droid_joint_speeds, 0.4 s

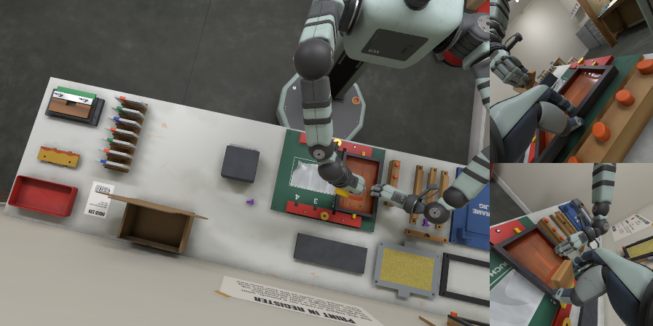R joints 125 9 24 84 -17 -34 -69, 541 -16 133, 2 4 -100, 9 100 4, 44, tips 13 11 105, 17 68 105, 4 67 105, -10 59 102. L joints 98 27 37 65 -12 -64 -103, 522 125 31, -14 -25 -96, 21 94 -27, 6, tips 11 -28 104, 14 -47 105, 4 -46 105, -11 -43 102. Torso joints 708. Base. Camera 702 -331 1097, -16 -3 -99, -21 98 1

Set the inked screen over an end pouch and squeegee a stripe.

[0.00, 0.00, 0.00, 0.00, 0.00, 0.00, 0.00, 0.65, 0.000, 0.000, 0.000, 0.000, 0.000, 0.000, 0.000, 0.000, 0.000, 0.000, -0.003, 0.000, 0.03, -0.03, -0.05, 0.02, 0.02, 0.04, 0.00, 1.00, 0.000, 0.000, 0.000, 0.000, 0.000, 0.000, 0.000, 0.000, 0.000, 0.000, 0.000, 0.000, 0.000, 0.000, 0.000, 0.000]
